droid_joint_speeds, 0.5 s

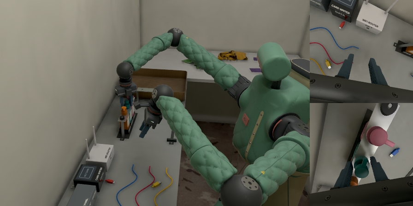R joints -50 123 54 110 109 -83 -59, 715 -354 135, 0 1 -100, -97 -24 0, 42. L joints 102 36 -82 117 -96 87 -111, 706 12 205, 39 -16 -91, -23 -97 7, 37. Torso joints 478. Camera 916 1032 948, -22 -84 -50, -97 25 0

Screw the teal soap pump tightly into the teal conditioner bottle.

[0.01, 0.01, -0.02, 0.00, 0.00, 0.00, 0.10, 0.76, 0.00, 0.00, 0.00, 0.00, 0.00, 0.00, 0.00, 0.67, 0.000]
